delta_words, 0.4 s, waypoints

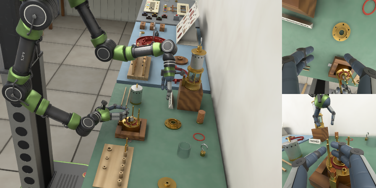R -8 938 1305, 93 -1 37, 37 1 -93, 10, tips 0 -15 145, 12 12 147, -12 12 147. L 203 880 1411, 0 100 0, 10 0 -99, 74, tips 0 46 145, 12 -45 147, -12 -45 146. Base. Camera 1901, 4 54 84, 100 -8 0

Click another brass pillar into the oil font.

R up 20 tipaway 0 open 5t500499500i500504500m500504500 L right 0 tipaway 0t500500500i500500500m500500500 B500500500
